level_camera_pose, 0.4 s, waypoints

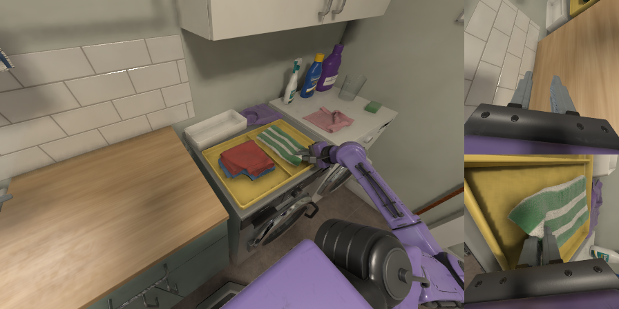R 306 534 512, -40 66 63, -35 -75 57, 11. L -488 297 185, 30 40 87, 30 82 -49, 33. Base. Head -32 46. Camera 573, 0 72 69, 100 0 0
R576634378460566563465425557011 L378574296530540587530582451033 B500500500 E500500

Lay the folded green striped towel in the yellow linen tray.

R576634378460566563465425556026
